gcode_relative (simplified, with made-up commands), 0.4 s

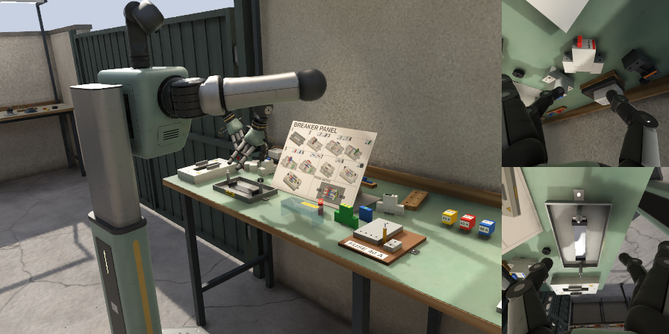R 421 -105 151, -2 31 -95, -100 -3 1, 104, tips 0 -62 145, 23 102 129, 0 60 147, -23 102 129. L 666 182 121, 31 -39 -87, 82 57 4, 65, tips 0 42 145, 23 -103 129, 0 -41 147, -23 -103 129. Base. Camera -629 -1232 603, 65 70 -29, 72 -69 -6

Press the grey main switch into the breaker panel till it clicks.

T1 G91 G1 X0.1 Y0.3 Z0.0 A0.0 B0.0 C0.0 S104.3
T2 G91 G1 X-2.5 Y2.4 Z-27.5 A-0.7 B0.8 C0.9 S66.0
